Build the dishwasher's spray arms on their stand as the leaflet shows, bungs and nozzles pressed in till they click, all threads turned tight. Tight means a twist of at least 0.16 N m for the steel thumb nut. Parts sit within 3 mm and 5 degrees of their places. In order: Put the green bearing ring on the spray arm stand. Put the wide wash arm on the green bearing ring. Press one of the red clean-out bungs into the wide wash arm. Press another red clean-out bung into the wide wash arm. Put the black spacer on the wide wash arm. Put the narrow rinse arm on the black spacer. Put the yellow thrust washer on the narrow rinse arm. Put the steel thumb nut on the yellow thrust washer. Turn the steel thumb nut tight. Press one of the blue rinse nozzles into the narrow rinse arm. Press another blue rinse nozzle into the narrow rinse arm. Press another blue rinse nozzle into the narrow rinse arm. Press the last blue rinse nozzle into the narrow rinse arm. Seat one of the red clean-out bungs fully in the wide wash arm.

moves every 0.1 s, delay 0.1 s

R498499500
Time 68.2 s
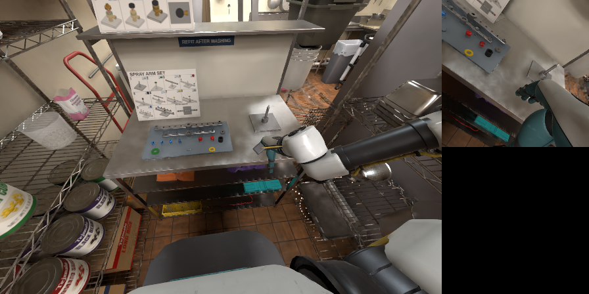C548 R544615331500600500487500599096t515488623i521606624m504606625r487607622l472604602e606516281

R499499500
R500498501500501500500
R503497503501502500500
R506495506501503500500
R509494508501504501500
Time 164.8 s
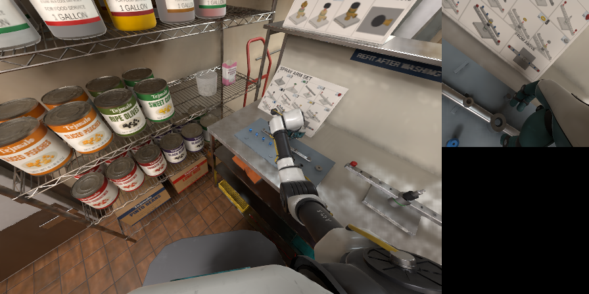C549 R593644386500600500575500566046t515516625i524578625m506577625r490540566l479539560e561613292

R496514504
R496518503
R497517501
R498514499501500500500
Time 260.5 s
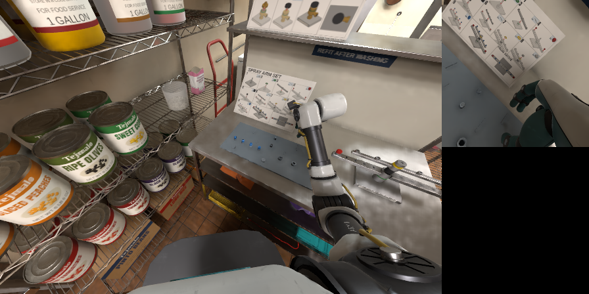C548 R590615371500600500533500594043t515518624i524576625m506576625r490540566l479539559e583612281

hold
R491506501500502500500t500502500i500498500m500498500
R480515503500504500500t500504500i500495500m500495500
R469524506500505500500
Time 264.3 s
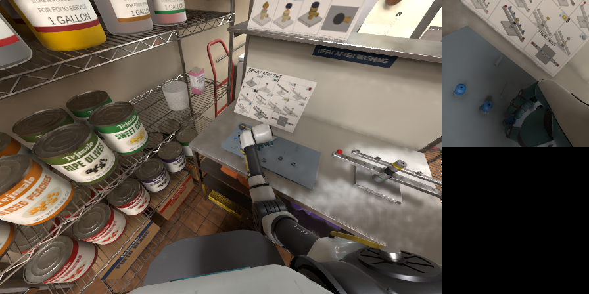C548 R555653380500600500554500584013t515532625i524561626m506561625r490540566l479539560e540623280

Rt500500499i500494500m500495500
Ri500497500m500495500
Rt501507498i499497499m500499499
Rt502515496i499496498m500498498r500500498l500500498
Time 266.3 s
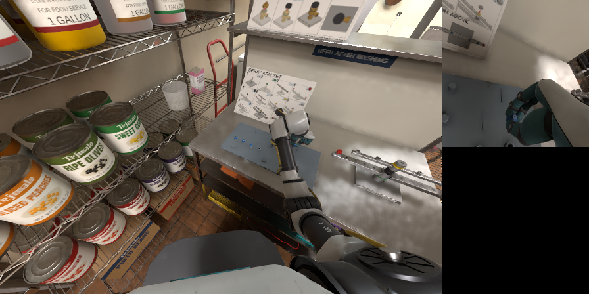C548 R597634367499600500590500544003t516539624i525556625m506557625r490543556l478542551e568618282

R552482482500520499500
R552481482500520499500
R551481483500520500500
R552481483500520500500
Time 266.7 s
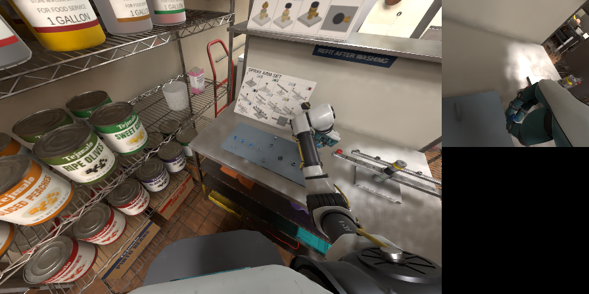C548 R616628361500600501598500520003t515538624i525557626m505557625r490543556l478542551e579613282

R552481482499520500500
R552482482499519499500
R552481483500519499500
R549482483500519499500
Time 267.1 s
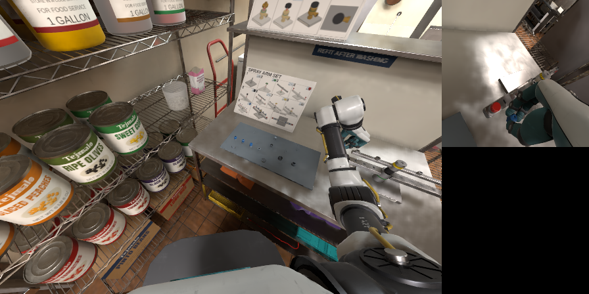C548 R638621354500600500600500492003t515538624i525557626m505557625r490543556l478542551e592603283

R541484485500517500500
R532488488500513500500
R517492493
R505495497500502499500
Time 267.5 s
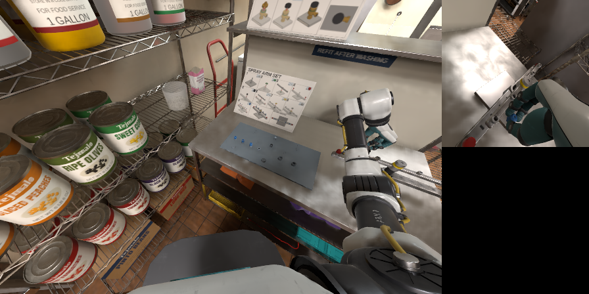C548 R654616349499600500595501470003t515538624i525557626m505557625r490543556l478542551e597594287

R499498499
Ri497489496m501492496
hold
R498501501
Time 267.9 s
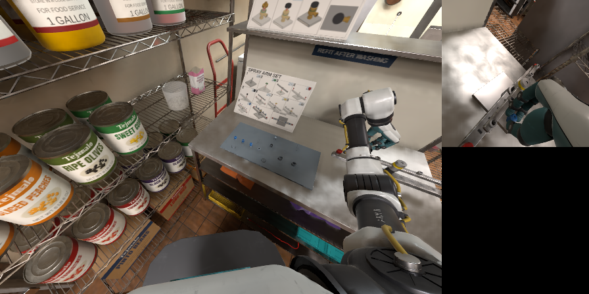C548 R655616349500600500595500470003t515538624i525557626m505557625r490543556l478542551e597593287

R497506506498500500500
R496509511497500501500
R496510513497500501500
R497508509
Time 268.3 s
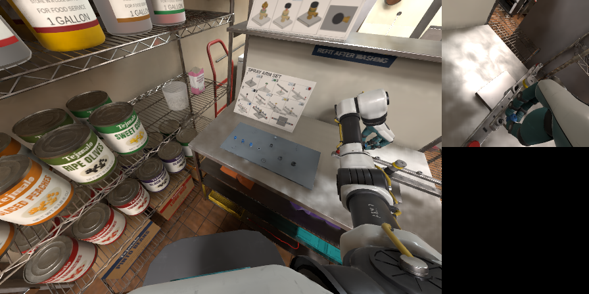C548 R654619353499600497595500470003t515538624i526556626m505557625r490543556l478542551e594592291

R498507503t500513496i496488495
R499505499
R499505497
R499504498
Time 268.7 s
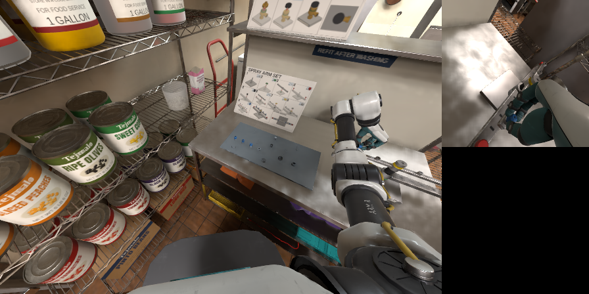C549 R654623354499600496595500470003t514538624i525556625m505557625r490543556l478542551e591591294

R499504499
R498503499
R499502498
R500501498
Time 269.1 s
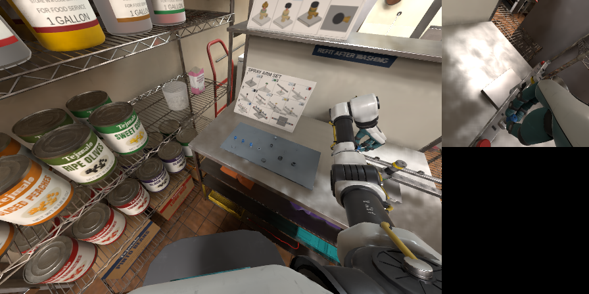C549 R654625355499600496595500470003t514538624i525556625m505557625r490543556l478542551e591592294

R500500497
R500500497t502514495
R501500497
hold
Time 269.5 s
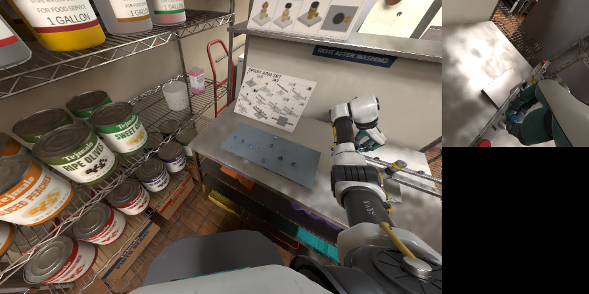C548 R655626354499600496595500470003t514538624i525555625m506557625r490543556l478542551e591592294

R501500497
R500500498499500499500
R498501499497500496500
R496502500496500494500
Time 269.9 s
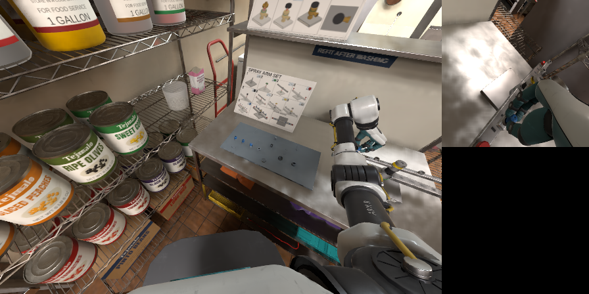C548 R655626354500600495595499470003t514538624i525555625m506558625r490543556l478542551e591592294

R495502501496500494500
R496502500497500495500
R497504500
R497506499499500499500t504513495i496489495
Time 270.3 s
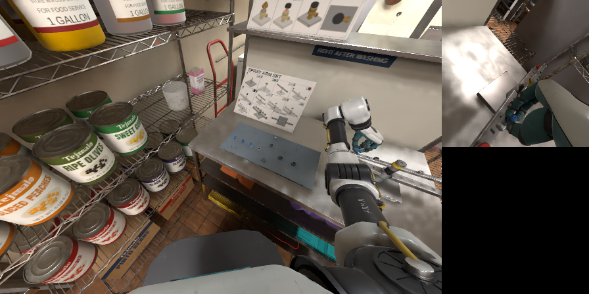C548 R655627354508599490595490470003t514538624i525555625m506558625r490543556l478542551e588593296

R497507499
R497508499
R497508500500499500500
R497508500
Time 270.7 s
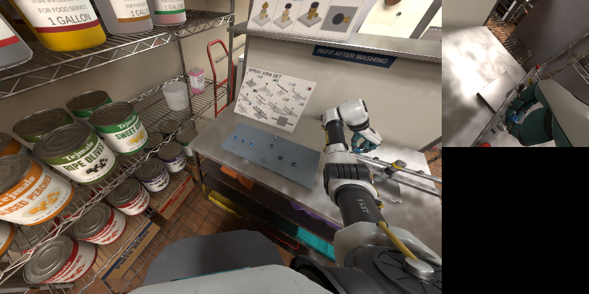C548 R655628355509599490595488470003t514538624i525555625m506558625r490543556l478542551e588593297

R496508500
R496506501
hold
hold
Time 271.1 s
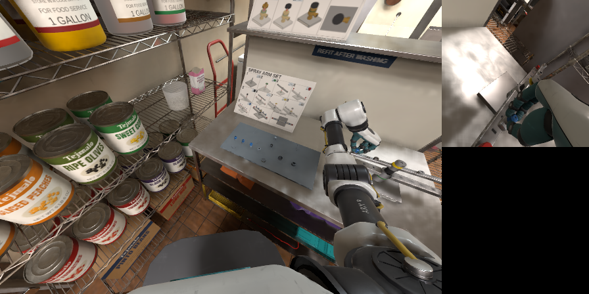C548 R655629355510599490595487470004t514538624i525555625m505558625r490543556l478542551e587594297

R498503500501500504500
R499499500503500506500
R500494499504500507500
R500490499503500506500
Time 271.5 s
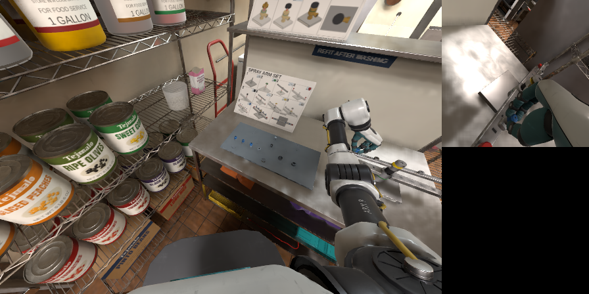C548 R655628354504600493595494470004t514538624i525555625m505558625r490543556l478542551e589593295

R501488499502501503500
R500487499
R499491499t503508498i497492498m501493497
hold
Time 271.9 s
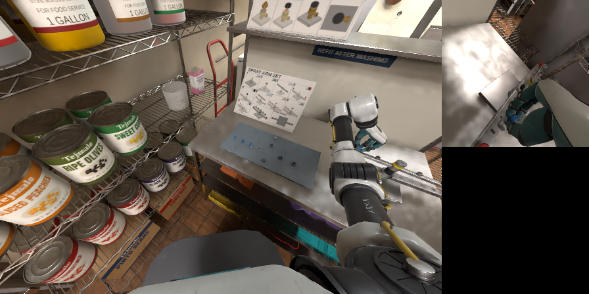C549 R655625354501600494595497469004t514538624i525555625m506558625r490543556l478542551e590591295

R499497499t504510497i497491496m500492496
Rt504512497i497490496m500491496
Rt504513495i497489495m500490495
R498498498t502507498i498495498m500495498
R498500498t500499500i499500500m500500501
R498501498t500497500i500502500m500502500
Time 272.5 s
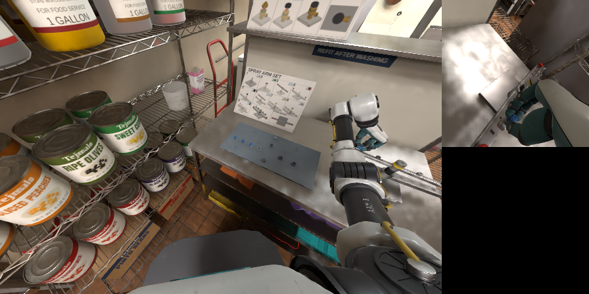C549 R655624355501600495595497469004t514538624i525556625m505558625r490543556l478542551e590591296

R499502498t500496500i500504500m500504500
R499494498t500491500i500511500m501510499r500499502l500499501
R498479498i499511499m501510499r500500504l500498504
R490469501500496500500i499507500m501504500r500499503l500499503
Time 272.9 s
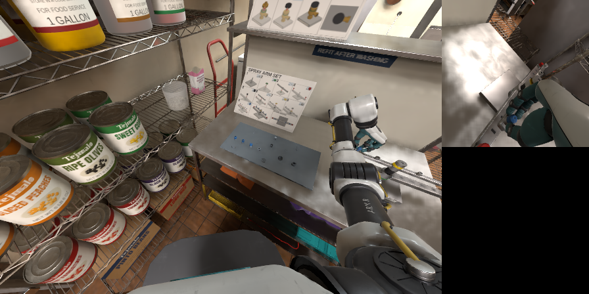C549 R655624354501600494595497469019t514531624i525564625m506566625r490542557l478541552e590590296

R476468505500490500500i499501500r500497504l501499506
R463480509500485501500t501499500m500498500r500498504l501499504
R456496510500483501500r500498504l501499504
R453509511500481501500r500500502
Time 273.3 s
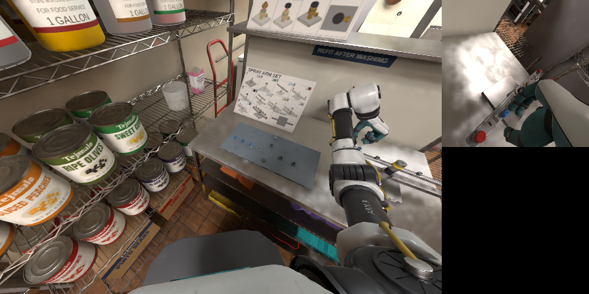C548 R645614358502600495599497484025t515527624i524567625m506568625r490540563l479539558e589595293

R453513512501481501500r500500502
R454513512501481501500
R454513512501481501500r500500502
R453513512500480501500
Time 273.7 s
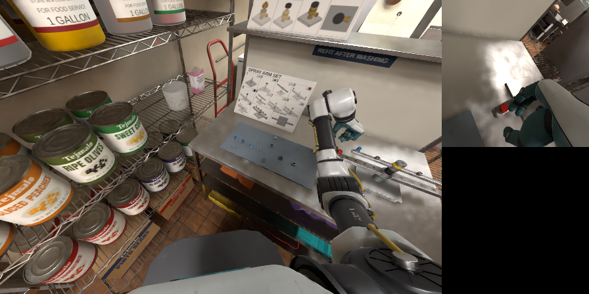C549 R626620363502600496599498511025t515527624i524567625m506567625r490540565l479539560e582606289

R453513512500480501500
R454513512501481501500
R454513512501481501500
R453513512501481501500
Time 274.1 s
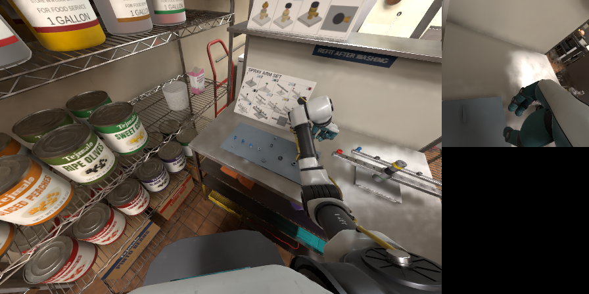C549 R610625367502600497594499535025t515527624i524567625m506567625r490540566l479539560e575611288

R453513512501481501500
R454512512501481501500
R453513512500480501500
R453513512500480501500
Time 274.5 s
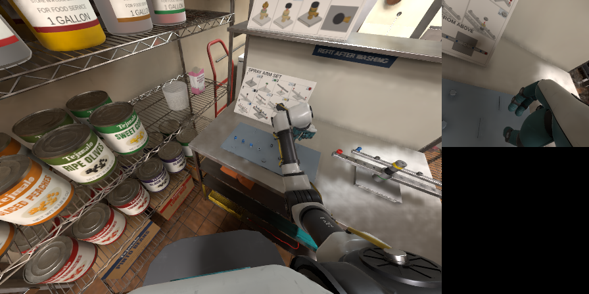C548 R591631373502600498581500559025t515527624i524567625m506567625r490540566l479539560e563617286

R454513512501481501500
R455512512501481501500
R454513512501481501500
R453513512501481501500
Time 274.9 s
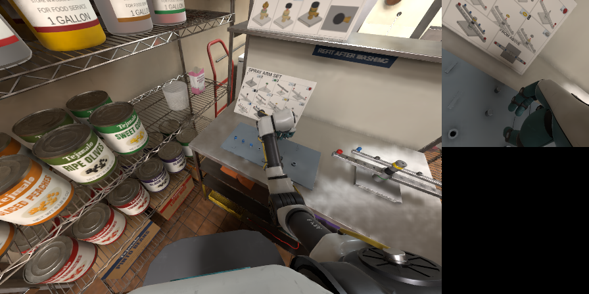C549 R572637378501600499561500579025t515527624i524567625m506567625r490540566l479539560e552620285

R453513512501481501500
R459510510501483501500
R466508508501486501500
R477505505501490500500
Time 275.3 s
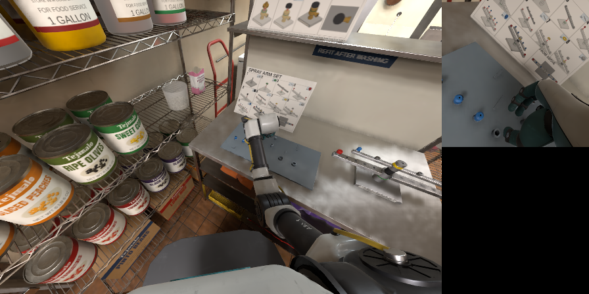C549 R554643383500600500538500592025t515527624i524567625m506567625r490540566l479539560e541620285

R489502502
hold
hold
hold
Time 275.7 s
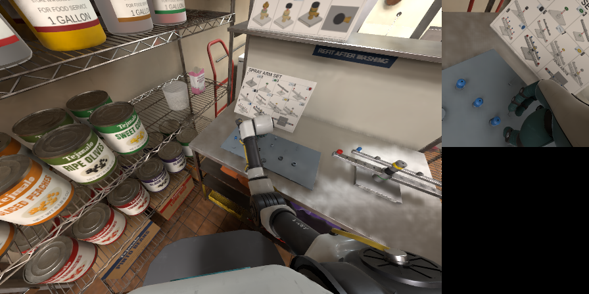C549 R548645385500600500530500595025t515527624i524567625m506567625r490540566l479539560e538620285

hold
R493507500
R488516502
R489519502
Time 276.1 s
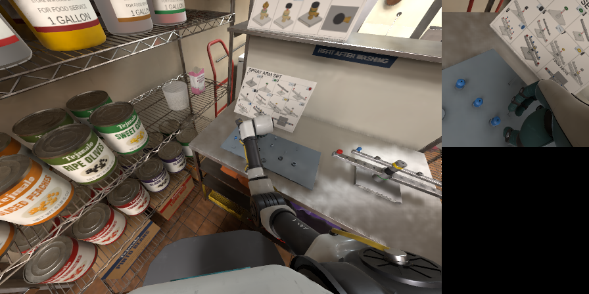C548 R547646385500600500530500595025t515527624i524567625m506567625r490540566l479539560e538620285

R494516501500500500500
R498510499
hold
hold
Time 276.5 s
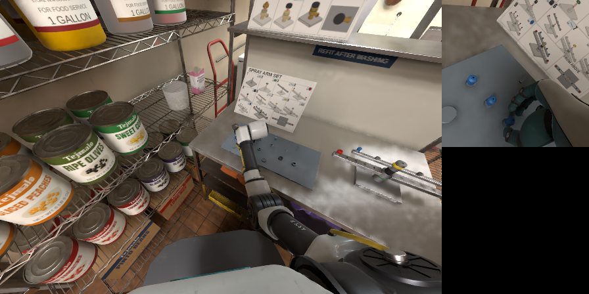C549 R545653386500600500530500595025t515527624i524567625m506567625r490540566l479539560e536620284

hold
hold
Rt500504500i500496500m500495500
hold
Rt500504500i500495500m500495500
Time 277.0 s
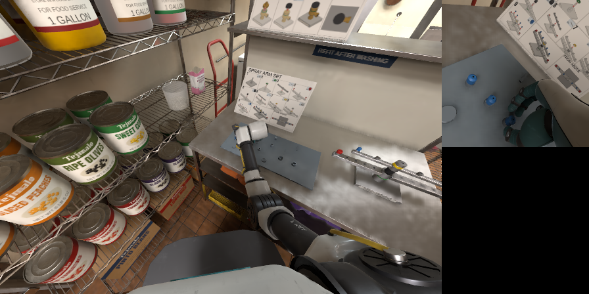C549 R545653386500600500530500595019t515530624i524564625m506564625r490540566l479539560e536620284

Rt500504500i500495500m500495500
Ri500495500m500495500
Rt500504500i500495500m500495500
Rt500504500i500495500m500495500
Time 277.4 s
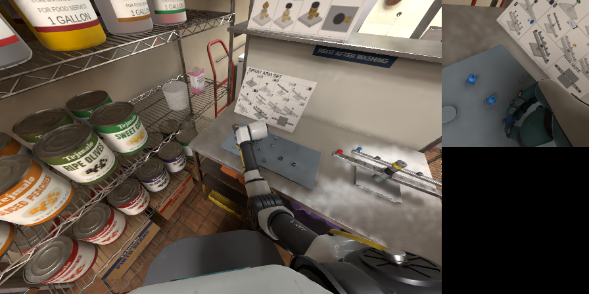C548 R545653386500600500530500595011t515533624i524559625m506558625r490540566l479539560e536620284

Rt500499500i499500500m500495500
Rt500504499i499498499m500498499
Rt501512496i499495498m500497497r500501498l500501498
Rt501514495m499497497r500500497l501500497
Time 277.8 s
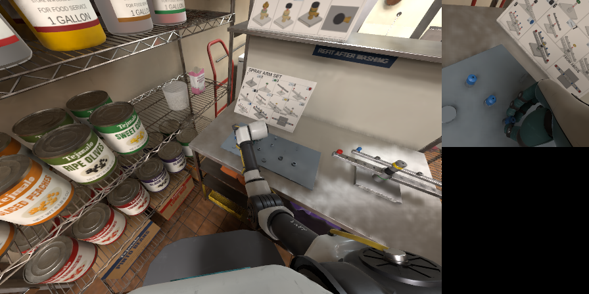C548 R545653386500600500530500595009t515533625i524557625m506556626r490540566l479539559e536620284

Rt501512496m499496498r500500497l501500497
R499496499t501512497i498493498m499494498r500500497l501500497
R499491499t501511497r500500497
R499485499r500500497l500500498
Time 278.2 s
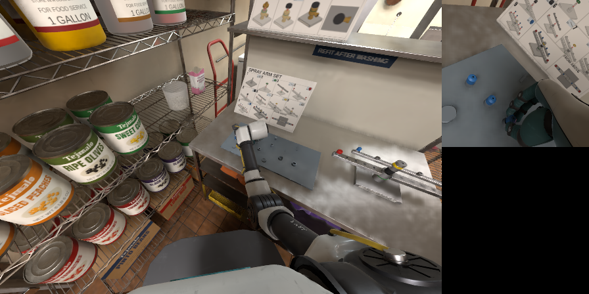C548 R545653386500600500530500595006t515535624i524558626m506556625r490540562l479539556e536620284

R499482499t501512496r500500497l500500498
R506482497500502500500i499492497l500500498
R518486492500506500500t501513496m500494497r500501497l500501498
R532487487500511500500
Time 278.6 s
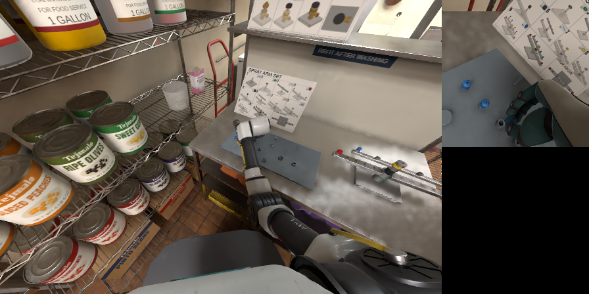C549 R547646385500600500532500595006t515535624i524557626m505556625r490540559l479540553e537619285

R543486482500516500500l500501499
R549483480500518500500t501514495r499501499l500501499
R551483479500519500500
R550483480500518500500t502516495i498491497m500493497r500502499l500501499
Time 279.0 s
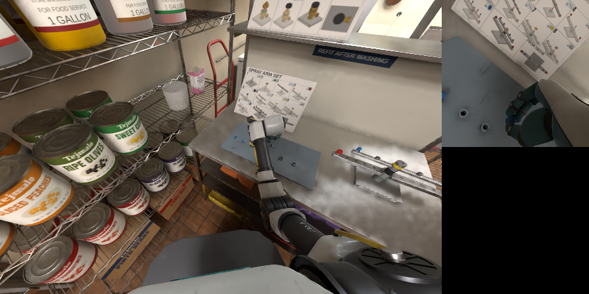C548 R564641379499600501552500585006t515535624i524557625m506556625r490541557l478541551e546621283

R550483480499518500500
R550483480499518499500t502516494
R550483480500518499500
R550483480500519500500
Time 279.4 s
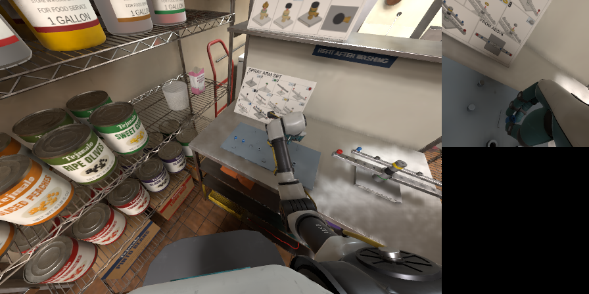C548 R585635371500600500572500569005t515536624i524557626m506556625r490543556l478542551e561621281

R551482479500519500500
R551482479499518500500
R551483479499518499500
R550483480500518499500
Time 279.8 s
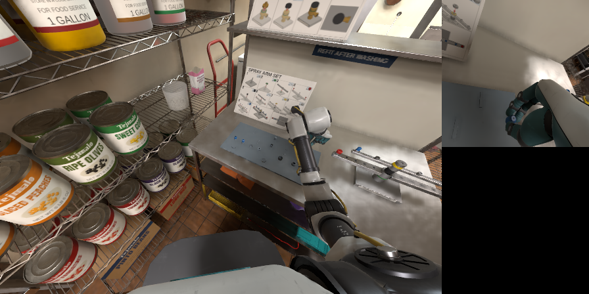C548 R610628362500600500590500544005t515536624i524557626m506556625r490543556l478542551e582615278

R550483480500518500500
R550482480500519500500
R551482479500519500500
R550483480500518499500
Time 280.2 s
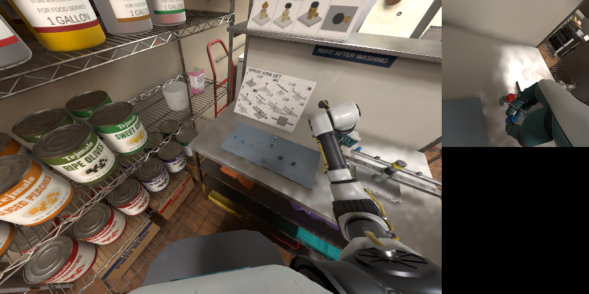C548 R628622355499600500598500522005t515536624i524557626m506556625r490543556l478542551e594608276

R550483480500518499500
R550482480500519500500
R550482480500518500500
R550483479500518499500
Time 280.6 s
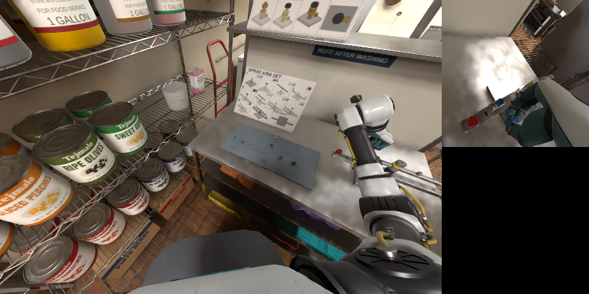C548 R649616347499600500600501496005t515536624i524557626m506556625r490543556l478542551e605597274

R550484479500518499500
R541492483500516500500
R527507488500510499500
R512514493499505499500
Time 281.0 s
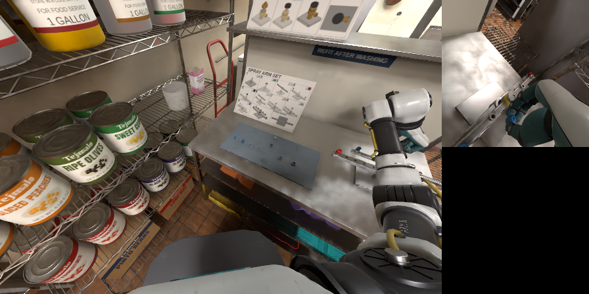C548 R669613340499600501596501471005t515536624i524557626m506556625r490543556l478542551e608588277

R503509497
Rt502515495i497490496m500492496r499501500
R498498499
hold
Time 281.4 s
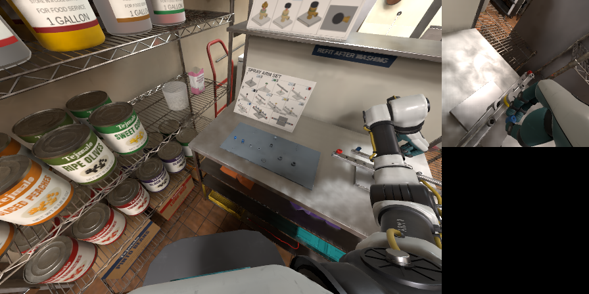C548 R671616339500600500595500470006t515536624i523557626m506556625r490543556l478542551e608589278

R499499499501500499500
R499504504502500499500
R498508509503500499500
R497510511504500498500
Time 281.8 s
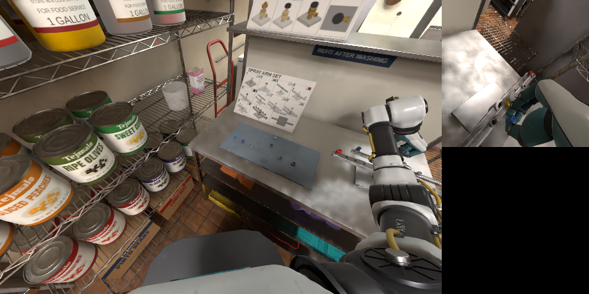C548 R671618341501600502595500470006t515535624i523557626m506556625r490543556l478542551e606590279

R497510510
R498508506502500499500
R498506502
R499504498
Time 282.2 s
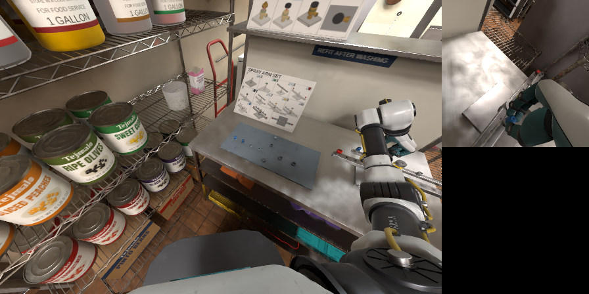C549 R671622345502600505595499470006t515535624i523557626m506556625r490543556l478542551e604591281

R499503498
R499502498
R499501498
R500500498
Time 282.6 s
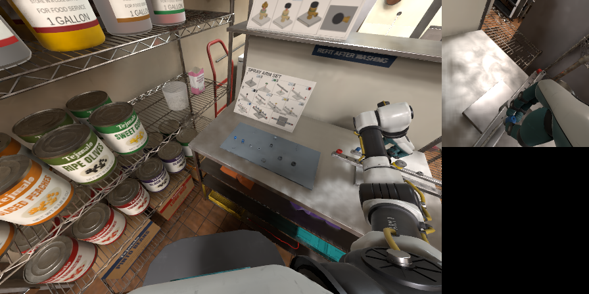C548 R671624344502600505595499470006t515535624i523557626m506556625r490543556l478542551e604592280

R500500498
R500500498
R500499497
R501499497
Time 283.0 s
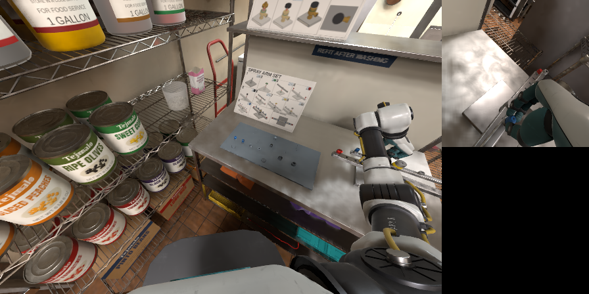C548 R671624344502600505595499470006t515535624i523557625m506556625r490543556l478542551e604592280

R500500497500500499500
R498500499498500497500
R497500500496500495500
R496501501496500494500
